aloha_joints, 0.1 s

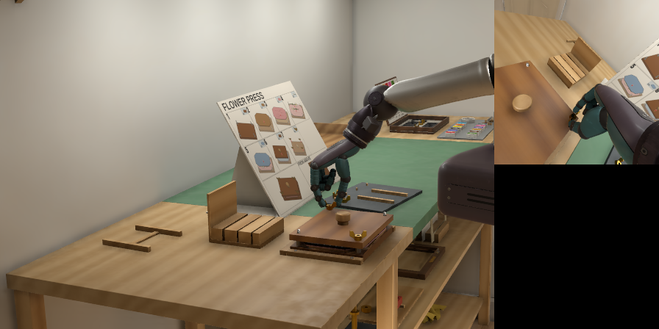R joints 67 90 75 88 -66 44 -31, 577 -102 60, -7 7 -100, 75 66 -1, 7, tips 14 31 124, 15 62 126, 6 44 75, -10 40 66, -21 39 59. Torso joints 794. Base. Camera -477 1111 505, 72 -66 -22, -68 -73 -4
[1.163, 1.572, 1.305, 1.530, -1.150, 0.760, -0.538, 0.08, 0.014, 0.031, 0.124, 0.015, 0.062, 0.126, 0.006, 0.044, 0.075, -0.010, 0.040, 0.066, -0.021, 0.039, 0.059, 0.794, 0.000, 0.000, 0.000]

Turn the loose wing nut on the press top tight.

[1.117, 1.472, 1.193, 1.601, -1.195, 0.564, -0.235, 0.08, 0.016, 0.031, 0.124, 0.015, 0.063, 0.125, 0.006, 0.044, 0.075, -0.011, 0.040, 0.066, -0.021, 0.039, 0.059, 0.794, 0.000, 0.000, 0.000]
